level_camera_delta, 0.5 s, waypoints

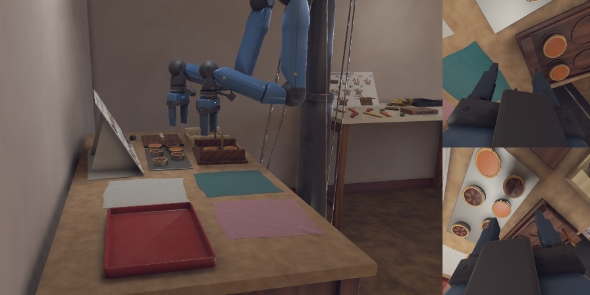R -177 324 1756, 0 100 0, 53 0 85, 66. L -43 321 1563, 0 100 0, 42 -1 91, 64. Base. Camera 460, 0 24 97, 100 -1 0

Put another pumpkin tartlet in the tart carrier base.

R492560456499509501500 L498498444500483500500 B500500500
